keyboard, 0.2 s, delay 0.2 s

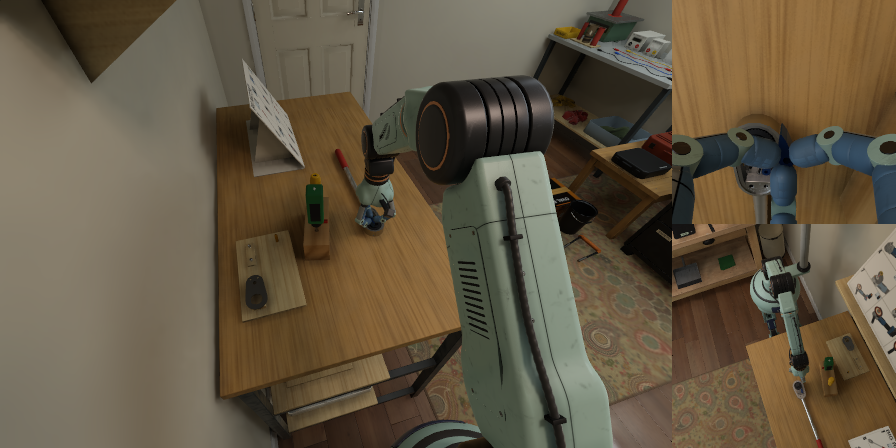R 98 610 561, 0 100 -1, -97 0 24, 8, tips 0 -11 132, 11 6 132, -10 5 132. Base. Head -16 48. Camera 702, 0 74 67, 100 0 0

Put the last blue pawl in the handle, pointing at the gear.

> d8 f13 w30 e1 x8
